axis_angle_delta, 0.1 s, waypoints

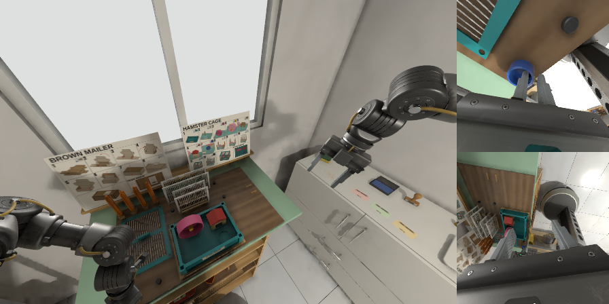R 461 -324 1247, 0 31 -95, -71 -68 -22, 70. L 245 325 886, -17 12 -98, -58 -81 0, 18. Base. Camera 136 -4 1620, 78 -4 -63, -6 -100 0

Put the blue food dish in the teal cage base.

right position: 0.0 0.0 0.0; rotation: -0.11 -0.61 0.78 0.3
left position: 0.0 0.0 -0.3; rotation: 0.03 -0.34 0.94 0.6
base: 0.0 0.0 0.1
